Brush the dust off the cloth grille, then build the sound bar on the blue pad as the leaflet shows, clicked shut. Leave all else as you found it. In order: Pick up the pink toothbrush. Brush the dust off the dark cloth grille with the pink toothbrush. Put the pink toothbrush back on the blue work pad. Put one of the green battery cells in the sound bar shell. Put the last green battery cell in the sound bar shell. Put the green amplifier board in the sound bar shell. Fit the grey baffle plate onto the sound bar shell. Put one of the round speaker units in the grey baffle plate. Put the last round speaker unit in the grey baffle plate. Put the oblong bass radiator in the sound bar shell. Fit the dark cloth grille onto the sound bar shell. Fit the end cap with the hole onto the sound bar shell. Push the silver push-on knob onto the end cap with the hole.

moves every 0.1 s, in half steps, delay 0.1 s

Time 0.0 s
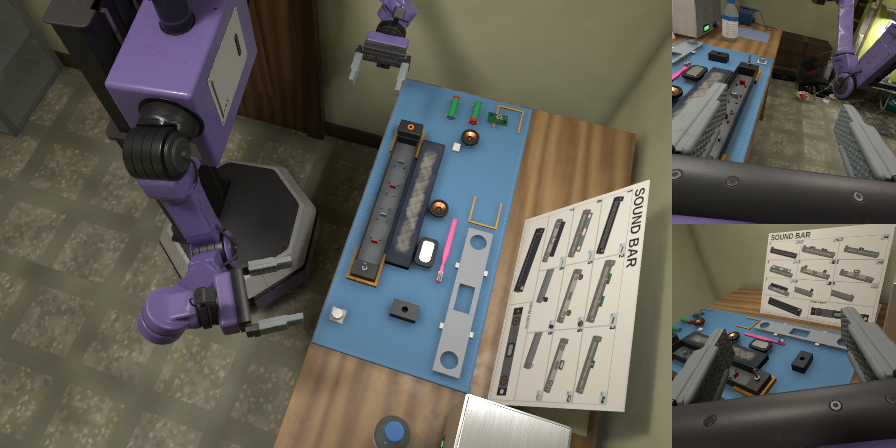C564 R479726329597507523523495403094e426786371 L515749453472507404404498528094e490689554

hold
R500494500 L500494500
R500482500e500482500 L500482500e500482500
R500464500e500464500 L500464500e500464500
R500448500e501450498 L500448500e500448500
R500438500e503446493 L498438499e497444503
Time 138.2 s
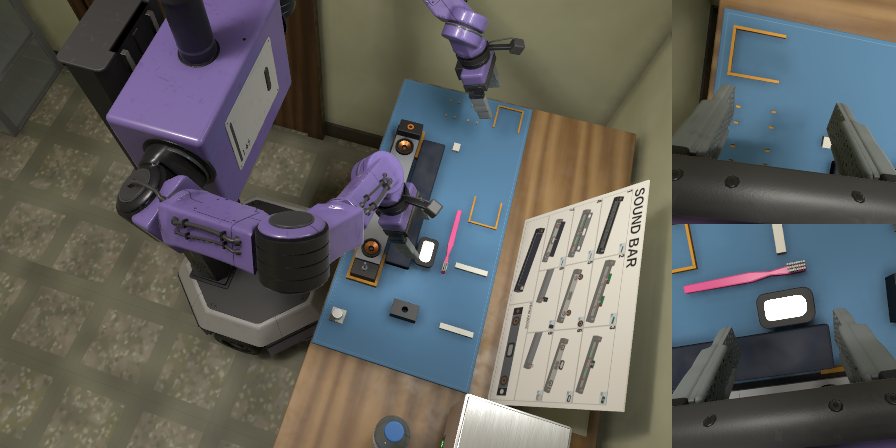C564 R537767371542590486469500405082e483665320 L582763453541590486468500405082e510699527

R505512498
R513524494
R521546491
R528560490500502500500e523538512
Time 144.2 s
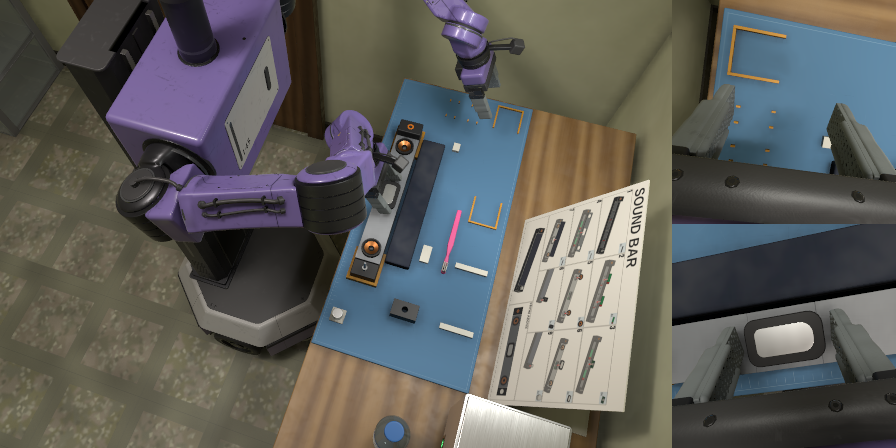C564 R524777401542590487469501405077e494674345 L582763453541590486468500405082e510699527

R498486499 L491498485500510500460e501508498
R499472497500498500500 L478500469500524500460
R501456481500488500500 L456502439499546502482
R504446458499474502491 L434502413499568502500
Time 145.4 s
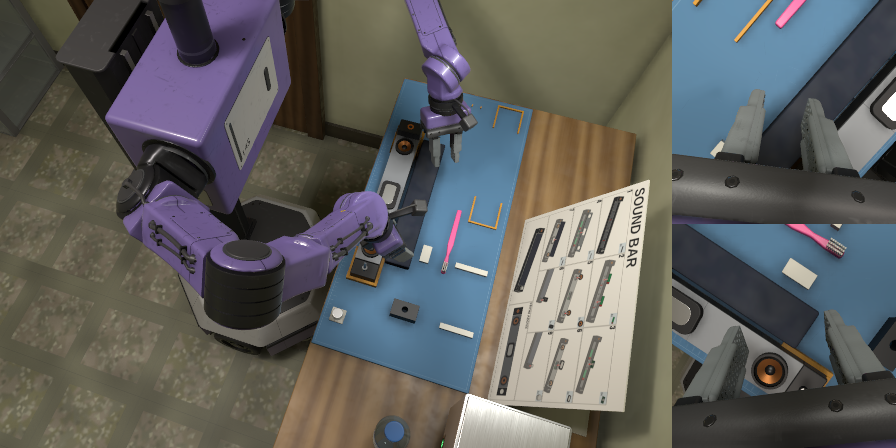C564 R526765366537591519546501411068e469659308 L553767415508591459402500482034e520702516

R507502412498444499500 L446522435500554500500
R505506413498444499500e436570418 L448522436502552501500e529518445
R501510408499440502500e436590418 L452522442502548501500
R499514396498434504500e442592431 L459518451500540500500
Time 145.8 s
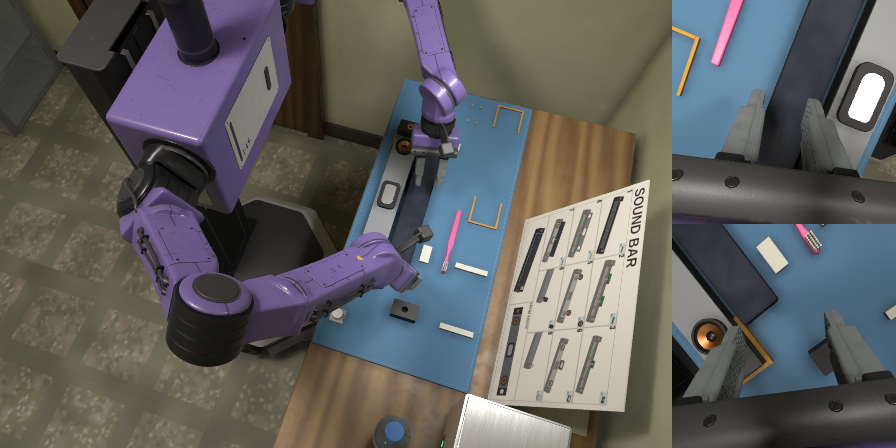C564 R527766351529591529572499431068e459663298 L543771403494591460401500515034e526705507

R500516392499432502500e457578452 L471514465500530500500
R500514409499440502500 L482508480500518500500
R500510435498456499500 L490504492
R501504466498476499500
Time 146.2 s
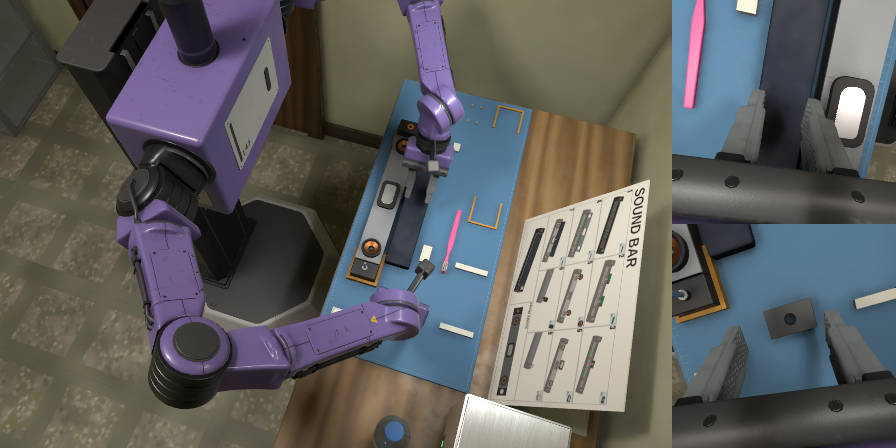C564 R527768333515592537592501461068e450677288 L539774398487592462405500531034e530707500

L499500502
R499500497
hold
hold
L500512500
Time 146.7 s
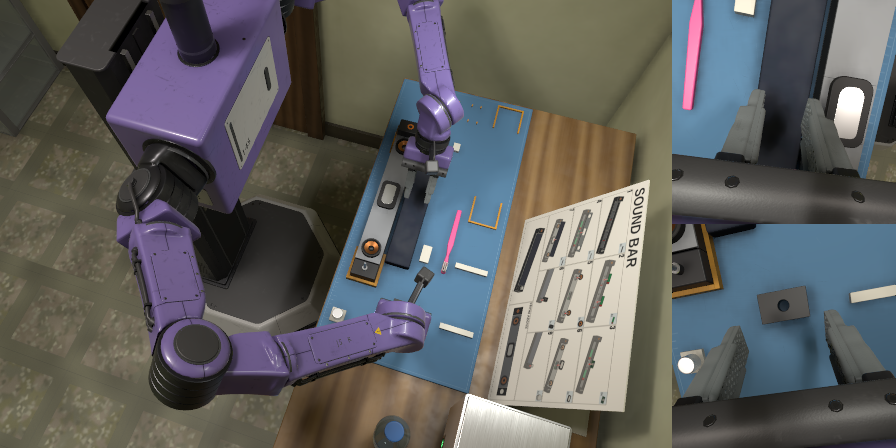C564 R527769331513592538595500468068e450678288 L538774398487591462405500532034e530707500

L500526500
L500538500
L500538500
L501528498
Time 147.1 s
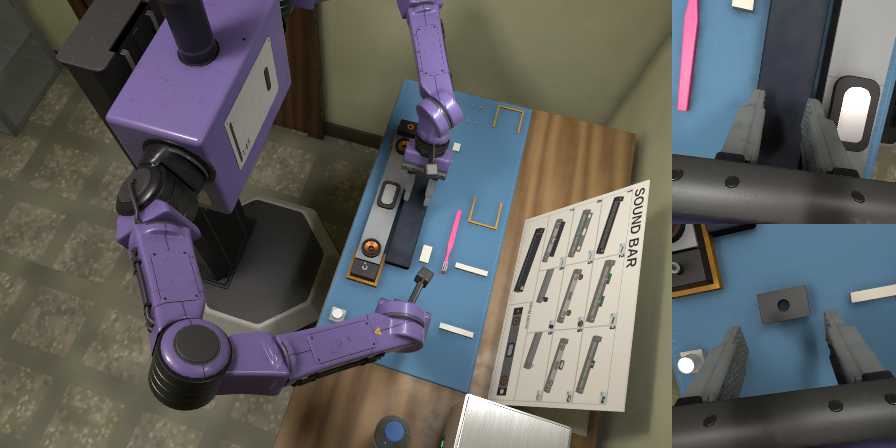C564 R527769331513592537595500468068e450678288 L538777398487592462405500532034e530708499

L503516499
L510506497
L517504496
L520504493
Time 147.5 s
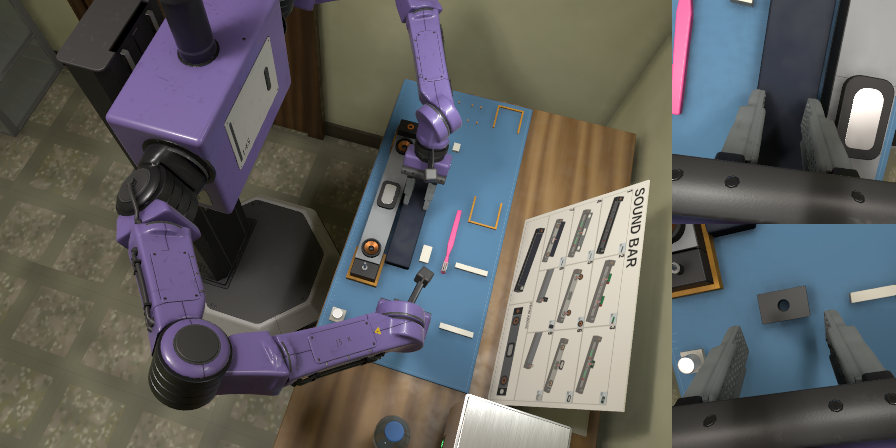C564 R527769331513592537595500468068e450678288 L539781397487591462405500532034e530710498

L520504493
L515504495
hold
hold
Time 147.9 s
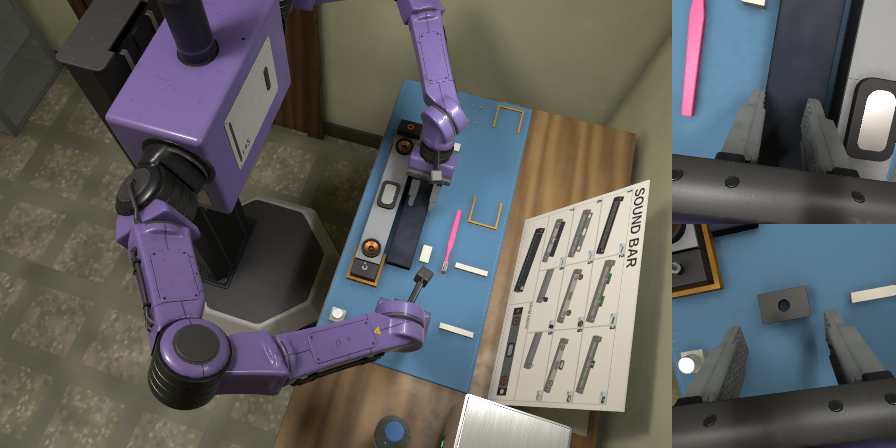C564 R527769331513592537595500468068e450678288 L541781396487591462405500532034e530710497

hold
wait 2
L504504500
L508504497
L514504497
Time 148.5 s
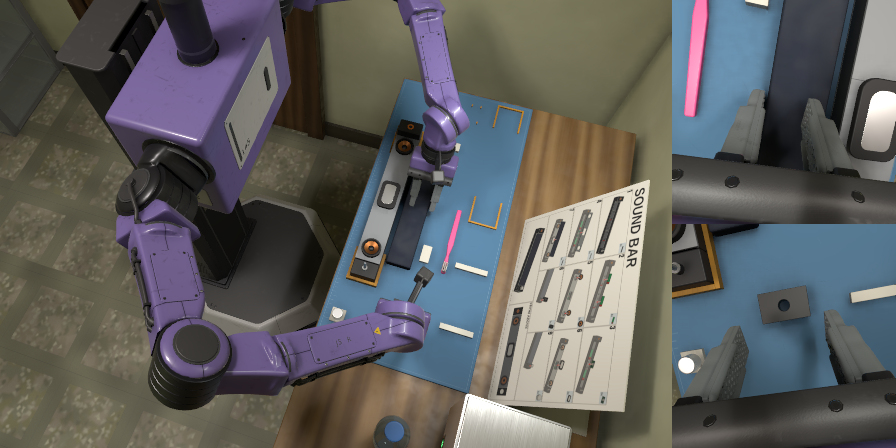C564 R527769331513592537595500468068e450678288 L542781396487591462405499531034e530710496

L517506496
L517506494
hold
hold
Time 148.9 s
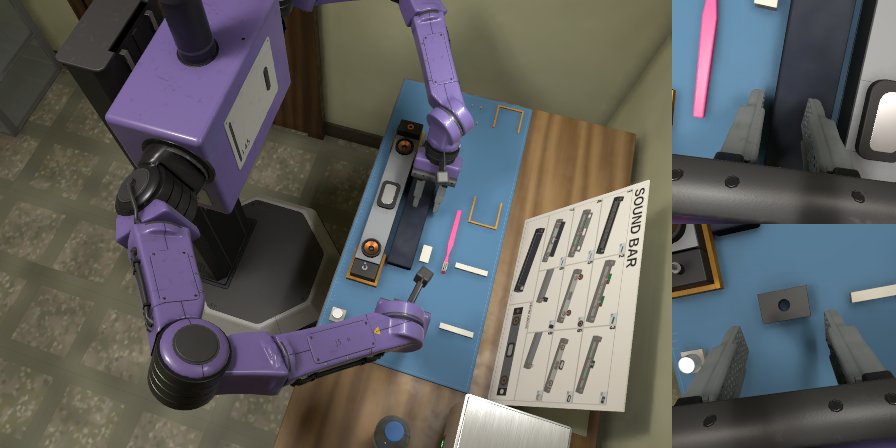C564 R527769331513592537595500468068e450678288 L544781396487591462405499531034e531710495

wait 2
L503500499
L500496500499500497527
L497494503
L490492509
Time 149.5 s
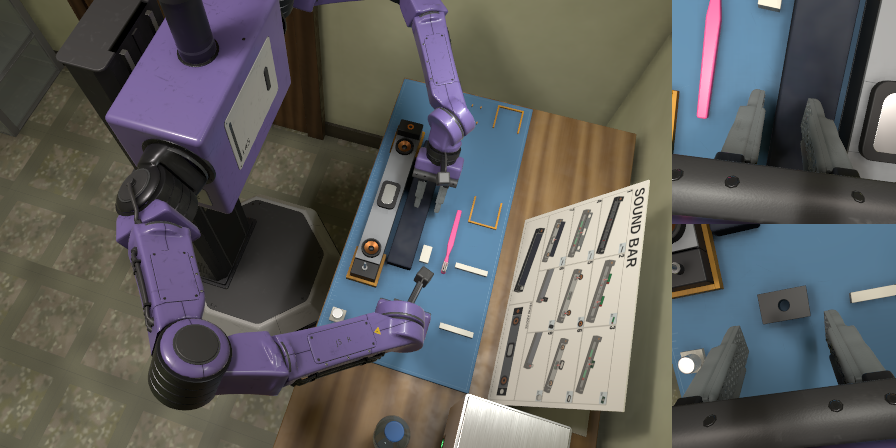C564 R527769331513592537595500468068e450678288 L545781395487591462405500531036e531710495

L483492515
L479496520
L482500518
L487502512
